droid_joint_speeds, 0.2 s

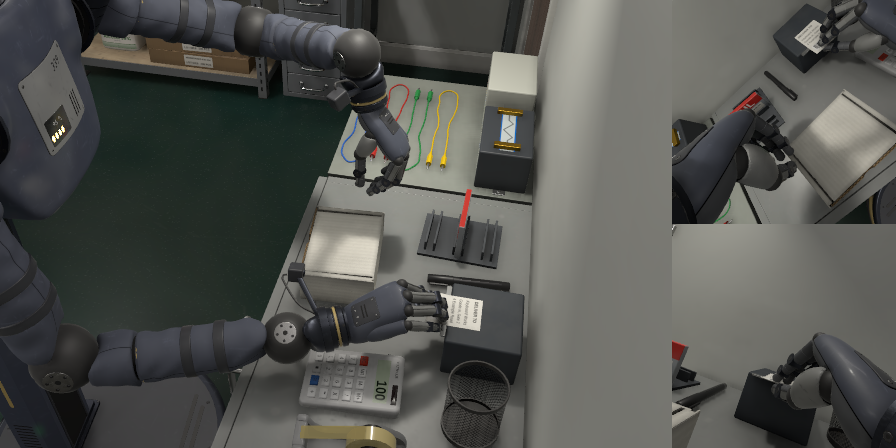R joints 11 2 -13 83 -59 5 80, 661 -78 80, 77 41 -48, 55 -6 83, 2, tips 15 38 125, 21 53 126, 4 58 126, -13 60 122, -28 56 109. L joints 58 34 -54 96 60 -88 35, 550 132 134, -33 -2 -94, -91 29 31, 7, tips 15 -36 124, 21 -57 125, 4 -58 125, -13 -59 122, -27 -60 109. Torso joints 700. Camera 592 -794 883, -8 74 -67, 99 10 0

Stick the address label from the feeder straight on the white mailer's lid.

[0.00, 0.00, 0.00, -0.01, 0.00, 0.00, 0.00, 1.00, 0.002, 0.029, -0.017, -0.001, -0.019, -0.010, 0.000, -0.016, -0.005, 0.000, 0.000, 0.000, 0.000, -0.007, 0.001, 0.00, 0.00, 0.00, -0.01, 0.00, 0.00, 0.00, 0.93, 0.000, 0.000, 0.000, 0.000, 0.000, 0.000, 0.000, 0.000, 0.000, 0.000, 0.000, 0.000, 0.000, 0.000, 0.000, 0.000]
